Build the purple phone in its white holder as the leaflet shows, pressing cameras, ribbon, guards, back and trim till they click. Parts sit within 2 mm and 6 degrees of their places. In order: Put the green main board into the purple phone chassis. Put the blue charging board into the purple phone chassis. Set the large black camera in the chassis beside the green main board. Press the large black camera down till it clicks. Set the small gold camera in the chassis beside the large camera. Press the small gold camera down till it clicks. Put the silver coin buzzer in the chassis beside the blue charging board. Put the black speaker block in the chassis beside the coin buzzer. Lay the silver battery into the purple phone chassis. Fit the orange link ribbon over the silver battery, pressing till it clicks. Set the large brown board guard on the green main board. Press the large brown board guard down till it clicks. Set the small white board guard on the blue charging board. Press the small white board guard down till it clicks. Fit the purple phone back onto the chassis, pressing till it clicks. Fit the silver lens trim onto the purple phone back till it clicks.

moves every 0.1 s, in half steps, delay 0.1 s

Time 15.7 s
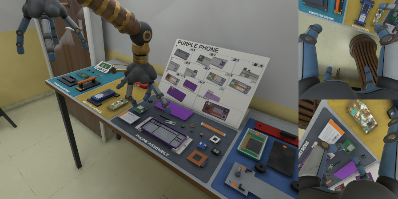C532 R490606415500600501565499576044t500468679i643500660m500532679r354500657e429474356 L407553420500600500594500535195t500610679i610500679m500390679r390500679e330520361

hold
hold
hold
hold
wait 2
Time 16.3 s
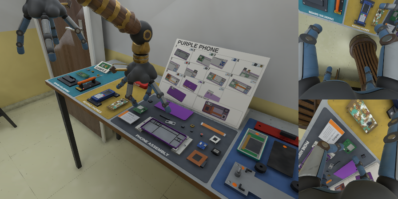C532 R490606415500600501565499576044t500468679i643500660m500532679r354500657e429474356 L407553420500600500594500535195t500610679i610500679m500390679r390500679e330520361

Rt500501500i503500497m500499500
Rt500502499i501500499m500497499r503500503
Rt500501500i503500497m500499500r500500501
Rt500502499i502500498m500498499r503500503
Ri501500499r505500504
Rt500501500i504500496m500499500r499500499
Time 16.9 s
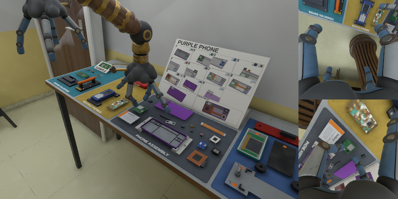C532 R490606415500600501565499576040t500470678i641500662m500530678r356500660e429474356 L407553420500600500594500535195t500610679i610500679m500390679r390500679e330520361

Ri503500497m500499500r501500500
Ri502500498r502500502
Rt500501500i501500499m500499500r504500504
Rt500499500i508500493m500501501r496500497
Ri509500492
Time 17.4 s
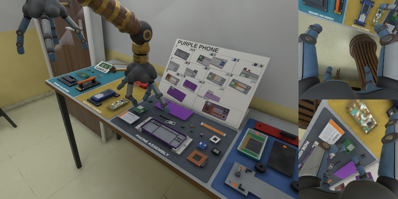C532 R490606415500600501565499576038t500471678i639500664m500529678r359500662e429474356 L407553420500600500594500535195t500610679i610500679m500390679r390500679e330520361

Ri505500496
Ri502500498r498500498
hold
hold
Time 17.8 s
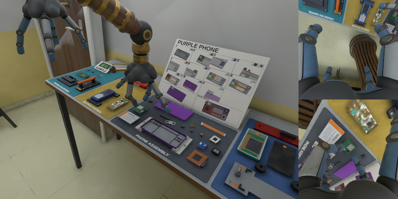C532 R490606415500600501565499576041t500470678i645500659m500530679r355500659e429474356 L407553420500600500594500535195t500610679i610500679m500390679r390500679e330520361

R502512498498500500500r498500498
R502524498r497500497
R502528498e517516505
R502524498
